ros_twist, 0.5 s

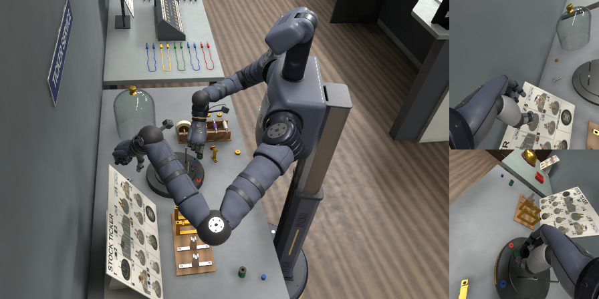R 339 -65 140, 0 0 -100, -1 100 0, 10, tips 15 30 124, 15 65 125, 7 45 63, -10 43 56, -22 41 51. L 540 216 332, 0 0 -100, -87 50 0, 23, tips 15 -21 124, 15 -73 125, 6 -44 74, -10 -41 66, -21 -39 60. Base. Camera 251 1100 1311, -1 -72 -70, -99 -7 8

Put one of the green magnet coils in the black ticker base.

right_twist: {linear: {x: 0.144, y: 0.055, z: 0.060}, angular: {x: 0.00, y: 0.02, z: -0.65}}
right_gripper: {position: 0.000}
right_thumb: {thumb_x: 0.000, thumb_y: 0.000, thumb_z: 0.000}
right_index: {index_x: 0.000, index_y: 0.000, index_z: 0.000}
right_middle: {middle_x: 0.000, middle_y: 0.000, middle_z: 0.000}
right_ring: {ring_x: 0.000, ring_y: 0.000, ring_z: 0.000}
right_little: {little_x: 0.000, little_y: 0.000, little_z: 0.000}
left_twist: {linear: {x: 0.000, y: 0.000, z: 0.000}, angular: {x: 0.00, y: 0.00, z: 0.00}}
left_gripper: {position: 0.023}
left_thumb: {thumb_x: 0.000, thumb_y: 0.000, thumb_z: 0.000}
left_index: {index_x: 0.000, index_y: 0.000, index_z: 0.000}
left_middle: {middle_x: 0.000, middle_y: 0.000, middle_z: 0.000}
left_ring: {ring_x: 0.000, ring_y: 0.000, ring_z: 0.000}
left_little: {little_x: 0.000, little_y: 0.000, little_z: 0.000}
cmd_vel: {linear: {x: 0.000, y: 0.000}, angular: {z: 0.000}}
